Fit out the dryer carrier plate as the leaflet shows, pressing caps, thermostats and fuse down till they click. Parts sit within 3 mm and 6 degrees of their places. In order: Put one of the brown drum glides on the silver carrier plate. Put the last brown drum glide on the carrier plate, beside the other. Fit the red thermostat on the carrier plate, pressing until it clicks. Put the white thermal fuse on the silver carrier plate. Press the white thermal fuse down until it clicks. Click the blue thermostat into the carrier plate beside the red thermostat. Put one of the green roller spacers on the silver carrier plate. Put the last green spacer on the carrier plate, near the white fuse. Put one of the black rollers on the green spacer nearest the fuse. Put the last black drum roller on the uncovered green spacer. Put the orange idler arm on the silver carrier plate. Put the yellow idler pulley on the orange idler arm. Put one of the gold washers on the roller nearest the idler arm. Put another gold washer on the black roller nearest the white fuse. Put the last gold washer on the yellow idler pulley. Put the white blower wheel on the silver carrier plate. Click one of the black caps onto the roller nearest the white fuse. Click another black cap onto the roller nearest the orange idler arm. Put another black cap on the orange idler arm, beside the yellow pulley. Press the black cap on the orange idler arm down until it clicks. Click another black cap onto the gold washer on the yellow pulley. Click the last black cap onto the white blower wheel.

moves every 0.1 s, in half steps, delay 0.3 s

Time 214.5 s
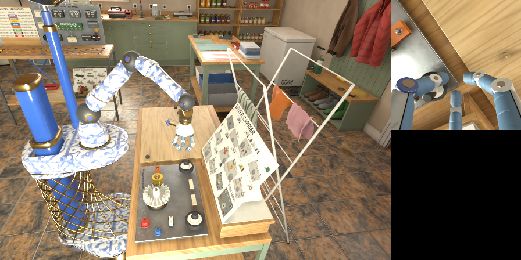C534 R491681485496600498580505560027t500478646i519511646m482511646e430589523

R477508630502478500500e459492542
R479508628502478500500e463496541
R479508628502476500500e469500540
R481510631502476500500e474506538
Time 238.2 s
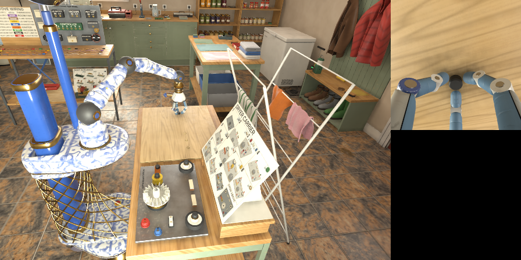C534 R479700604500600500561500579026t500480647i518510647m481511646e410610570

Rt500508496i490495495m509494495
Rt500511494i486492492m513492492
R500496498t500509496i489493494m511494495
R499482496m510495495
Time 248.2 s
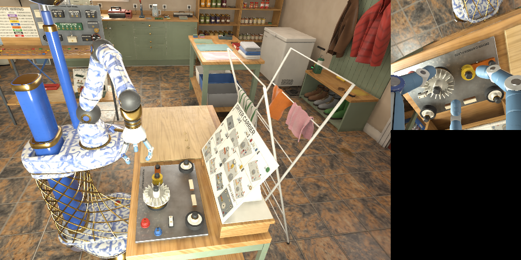C534 R447655433500600500567500575069t500457647i537521647m463521647e406571500

done
